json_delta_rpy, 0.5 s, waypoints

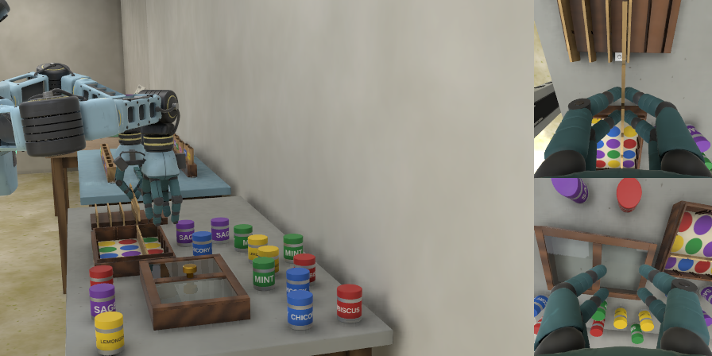R 381 -290 161, 0 0 -100, 0 100 0, 41, tips 19 -29 131, 19 29 131, -19 29 131, -19 -29 131. L 426 167 113, 1 2 -100, 99 -14 1, 0, tips 19 7 130, 19 -7 130, -19 -7 130, -19 7 130. Base. Camera 25 -1636 502, 39 90 -19, 91 -40 -1

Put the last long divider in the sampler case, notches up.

{"right": {"position": {"x": 0.1, "y": -0.7, "z": -0.2}, "thumb": {"thumb_x": 0.0, "thumb_y": -0.2, "thumb_z": 0.0}, "index": {"index_x": 0.0, "index_y": 0.0, "index_z": 0.3}, "middle": {"middle_x": 0.0, "middle_y": 0.0, "middle_z": 0.3}, "ring": {"ring_x": 0.0, "ring_y": 0.0, "ring_z": 0.3}}, "left": {"position": {"x": -82.8, "y": -177.4, "z": -15.8}, "rotation": {"roll": 0.7, "pitch": 0.2, "yaw": -0.3}, "thumb": {"thumb_x": 0.0, "thumb_y": -12.6, "thumb_z": -6.2}, "index": {"index_x": 0.0, "index_y": 20.2, "index_z": -11.7}, "middle": {"middle_x": 0.0, "middle_y": 20.4, "middle_z": -11.7}, "ring": {"ring_x": 0.0, "ring_y": -20.4, "ring_z": -11.6}}}
